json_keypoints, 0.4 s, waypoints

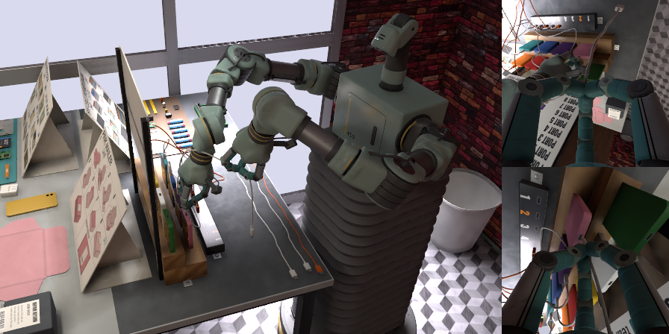R 636 -70 205, 25 -10 -96, 91 -33 27, 0, tips 0 -5 147, 8 3 147, -8 4 147. L 558 79 389, 10 -43 -90, -25 86 -44, 0, tips 0 7 134, 7 -4 134, -6 -3 134. Base. Camera 1034 944 1116, -41 -70 -59, -87 49 3
{"right": {"points": [605.5, -58.7, 321.0, 626.4, -66.9, 202.7, 644.6, -73.4, 208.1], "thumb": [0.0, -5.5, 146.7], "index": [7.8, 2.7, 147.2], "middle": [-8.5, 3.7, 147.0]}, "left": {"points": [546.1, 130.8, 496.5, 555.0, 87.8, 384.4, 560.1, 70.5, 393.2], "thumb": [0.0, 7.0, 133.8], "index": [7.4, -3.8, 133.8], "middle": [-6.0, -3.1, 133.7]}, "base": [0.0, 0.0, 0.000]}

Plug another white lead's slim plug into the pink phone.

{"right": {"points": [607.8, -66.5, 313.1, 627.2, -71.9, 194.4, 645.5, -78.3, 199.3], "thumb": [0.0, 2.2, 142.7], "index": [-4.3, -2.8, 140.6], "middle": [3.2, -2.1, 140.0]}, "left": {"points": [546.3, 129.7, 496.6, 555.2, 86.8, 384.4, 560.3, 69.4, 393.2], "thumb": [0.0, 0.8, 128.9], "index": [-0.8, 1.0, 127.6], "middle": [2.0, 1.8, 127.7]}, "base": [0.0, 0.1, 0.000]}
